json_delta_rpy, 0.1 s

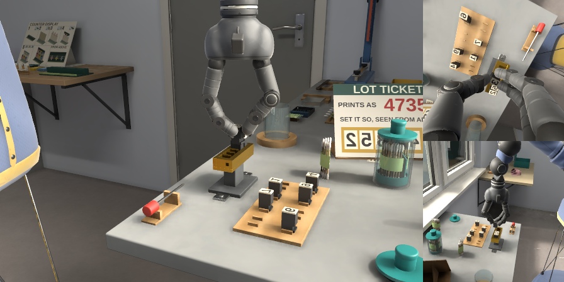R 605 77 129, 0 0 -100, -100 -1 0, 8, tips 0 -16 175, 15 11 176, -15 19 178. Camera 669 -582 311, -16 94 -31, 99 16 -2

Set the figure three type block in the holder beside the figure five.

{"arm": {"position": {"x": -2.2, "y": 4.3, "z": -2.4}, "rotation": {"roll": -0.1, "pitch": 0.1, "yaw": 2.0}, "grip": 0.00}}
